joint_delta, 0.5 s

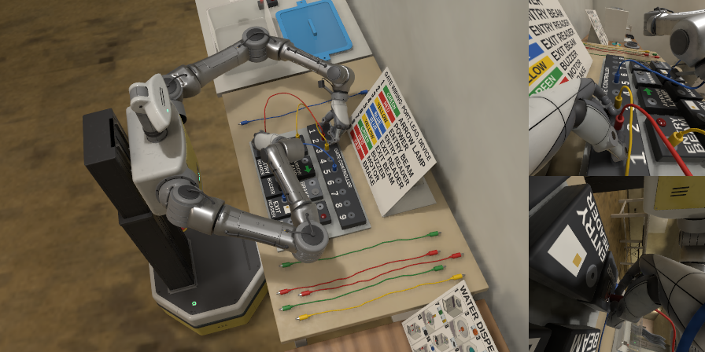R joints 65 43 -68 133 98 -37 -87, 401 112 869, 24 74 -63, -94 34 4, 4, tips 17 37 122, 19 65 123, 7 48 68, -11 47 60. L joints 78 43 -72 77 138 -71 -22, 600 53 867, -65 -14 -75, -25 97 4, 19, tips 16 -26 122, 17 -75 124, 7 -47 80, -11 -43 71. Torso joints 600. Base. Camera 315 -1079 2399, 2 56 -83, 97 -22 -13

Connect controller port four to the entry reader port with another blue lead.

R514544537541540492513514t498490500i498510501m499499511r500496510 L527483524427508438497499t500499500i500500500m500500500r500500500 B500500500
